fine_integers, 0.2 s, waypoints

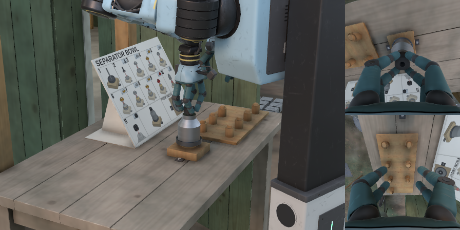R 431 -178 179, 0 0 -100, 91 41 0, 60, tips 19 -38 131, 19 38 131, -19 38 131, -19 -38 131. L 341 22 135, 0 0 -100, -22 98 0, 9, tips 19 13 130, 19 -12 130, -19 -13 130, -19 12 130. Base. Camera -805 993 640, 74 -59 -33, -62 -78 0
43140,-17753,17949,-17013,-26374,41,6019,1881,-3826,13060,1857,3813,13063,-1857,3804,13093,-1857,-3763,13069,34091,2245,13539,-3460,31212,-20,868,1881,1253,13039,1857,-1235,13045,-1857,-1290,13009,-1857,1242,12996,0,0,0

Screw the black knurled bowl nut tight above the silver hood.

43128,-17736,17957,-17021,-26385,71,6086,1880,-3868,13054,1857,3854,13065,-1857,3798,13097,-1857,-3835,13069,34086,2322,13492,-9422,29962,2,2531,1879,2085,13092,1857,-2149,13095,-1857,-2096,13109,-1857,2118,13101,0,1,0
